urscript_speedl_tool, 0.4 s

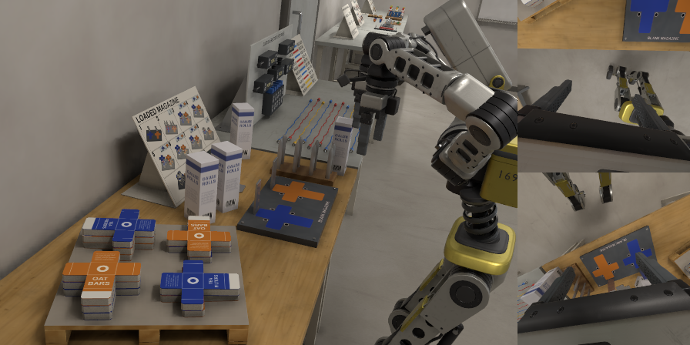R 338 444 1441, 0 100 0, -48 0 -88, 110. L 294 406 1142, 0 100 0, 48 0 88, 110. Base. Camera 771, 4 40 91, 100 -9 0

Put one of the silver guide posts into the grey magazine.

speedl(in_tool([0.000, 0.001, -0.001, 0.00, 0.00, 0.00]), a=5) # right
rq_move(0) # right
speedl(in_tool([-0.002, -0.002, -0.001, 0.00, 0.00, 0.00]), a=5) # left
rq_move(0) # left
set_base([0.075, 0.006, 0.432])
